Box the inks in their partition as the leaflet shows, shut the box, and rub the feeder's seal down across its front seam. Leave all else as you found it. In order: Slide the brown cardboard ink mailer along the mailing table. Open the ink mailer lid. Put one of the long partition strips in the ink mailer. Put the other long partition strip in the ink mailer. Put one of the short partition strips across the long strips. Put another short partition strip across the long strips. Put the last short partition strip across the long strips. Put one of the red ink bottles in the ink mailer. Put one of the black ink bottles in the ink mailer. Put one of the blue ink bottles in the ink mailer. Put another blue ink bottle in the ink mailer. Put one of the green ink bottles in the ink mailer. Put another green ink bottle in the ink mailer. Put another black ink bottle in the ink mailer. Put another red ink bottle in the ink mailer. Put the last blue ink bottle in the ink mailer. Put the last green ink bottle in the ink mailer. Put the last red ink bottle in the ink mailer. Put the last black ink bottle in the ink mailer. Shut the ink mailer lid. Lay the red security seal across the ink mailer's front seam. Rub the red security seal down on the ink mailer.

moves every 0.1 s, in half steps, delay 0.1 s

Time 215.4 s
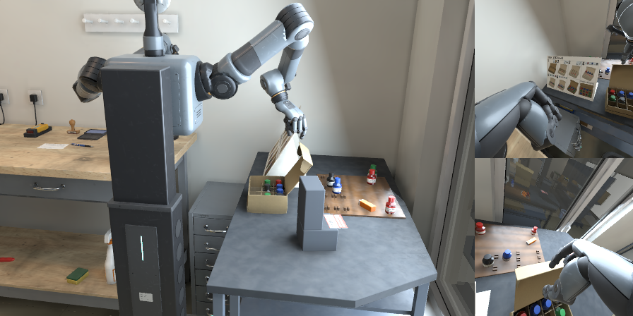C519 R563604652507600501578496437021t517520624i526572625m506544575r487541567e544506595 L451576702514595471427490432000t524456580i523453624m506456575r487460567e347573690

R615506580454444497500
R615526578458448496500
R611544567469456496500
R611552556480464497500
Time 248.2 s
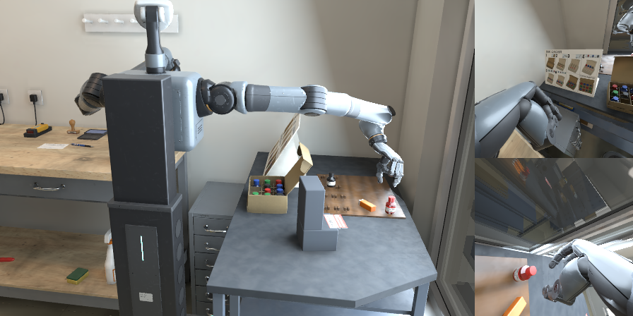C519 R639645613479594472566493425021t517520623i526572625m506544575r487541566e560568601 L452589702514595471427490432000t524456580i523453624m506456575r487460567e347586690

R516526490
R503508497499498498500
R499500498
hold
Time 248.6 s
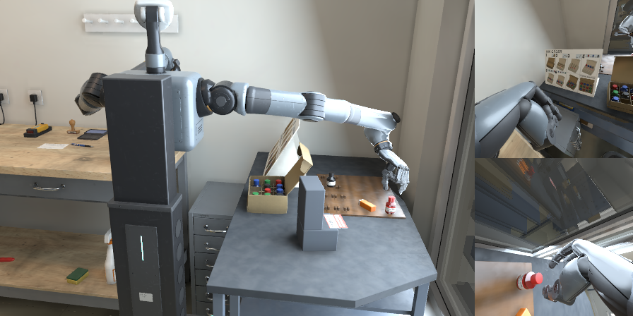C519 R640647612480594472567492426021t517520623i526572625m506544575r487541566e560571602 L451589703514595471427490432000t524456580i523453624m506456575r487460567e347586690

hold
hold
R500500500
hold
R500502500
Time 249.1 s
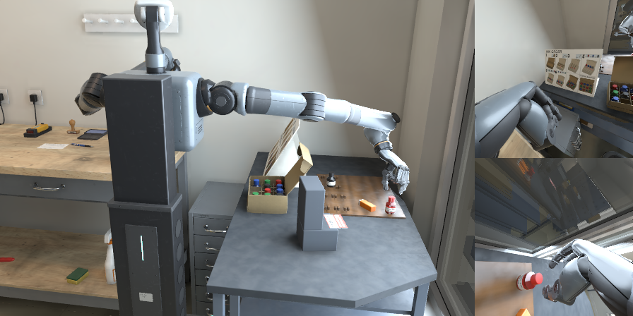C519 R640647612480594472567492426021t517520623i526572625m506544575r487541566e560571602 L451589703514595471427490432000t524456580i523453624m506456575r487460567e347586690

R499518504
R500534511
R499540509
R501534504t500503500i500496500
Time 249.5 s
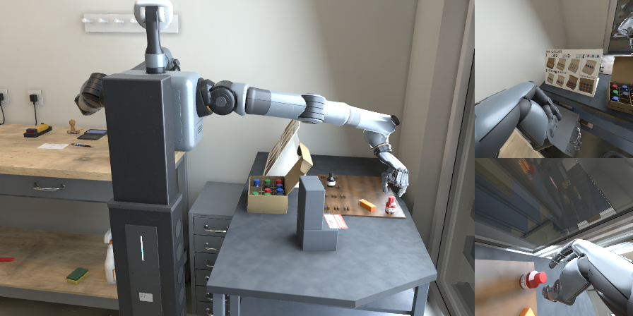C519 R640653613480594472567492426021t517520623i526572625m506544575r487541566e559575605 L451589703514595471427490432000t524456580i523453624m506456575r487460567e347586690

R500520500t500505500i499494500
Ri499494500
Rt500504500i499494500
Rt500504500i499493499
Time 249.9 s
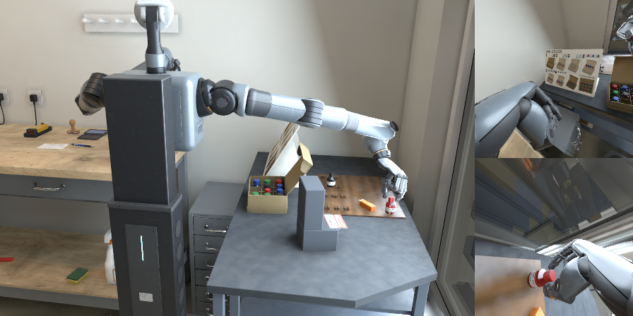C519 R640655613480594472567492426014t517525623i525566625m506544575r487541566e559577606 L451589703514595471427490432000t524456580i523453624m506456575r487460567e347586690

Rt500504500i499493499
Rt500504500i499494500
Rt501502499i500497499
Rt501506498i499494497m500500498r500500498
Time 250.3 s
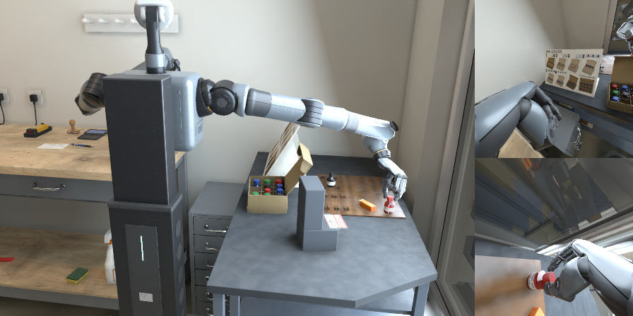C519 R640655613481594472567492426009t516527624i525561626m506544575r487541566e559577606 L451589703514595471427490432000t524456580i523453624m506456575r487460567e347586690

Rt501511497i499490496m500500497r500500497
R500496500i499491497m500500497
R500476500t502510498m500500497r500500497
R494452502i499491497m500500497r500500497
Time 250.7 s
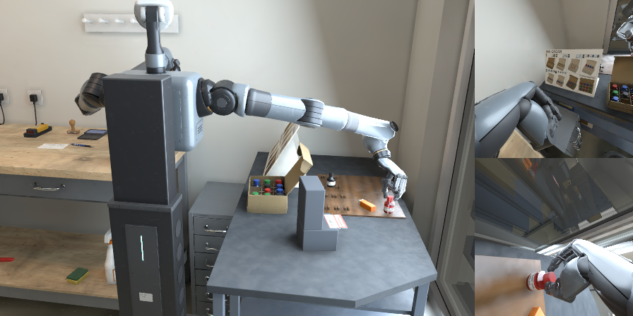C519 R640654614480594472567492426008t516528623i525560625m506544571r487541563e559576605 L451589703514595471427490432000t524456580i523453624m506456575r487460567e347586690

R474426511496504495500m500500497
R451408524492506490500m500500497r500500497
R433394532489506487500
R424388538487508488500m500500497r500501497
